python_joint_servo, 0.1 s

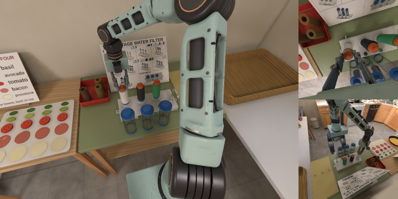R joints 23 41 52 98 -36 60 42, 522 119 188, -1 0 -100, -1 -100 0, 35. Torso joints 385. Base. Head -15 52. Camera -7 115 715, 60 -16 -78, -26 -96 0
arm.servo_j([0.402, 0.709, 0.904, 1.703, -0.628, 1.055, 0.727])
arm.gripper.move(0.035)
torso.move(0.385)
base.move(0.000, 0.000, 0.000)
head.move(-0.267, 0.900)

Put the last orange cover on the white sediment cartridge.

arm.servo_j([0.398, 0.722, 0.897, 1.710, -0.641, 1.039, 0.736])
arm.gripper.move(0.024)
head.move(-0.266, 0.899)
